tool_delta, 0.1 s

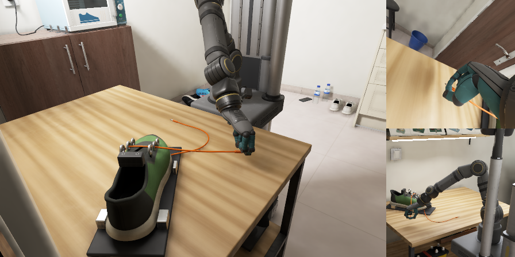R 111 357 504, 4 99 -12, 29 -12 -95, 0, tips 15 32 90, 16 44 92, 6 38 53. Base. Camera 1193, -2 48 87, 100 4 0

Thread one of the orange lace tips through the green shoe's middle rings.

R532497521501512502501t501508496i502493495m500500500 B500500500
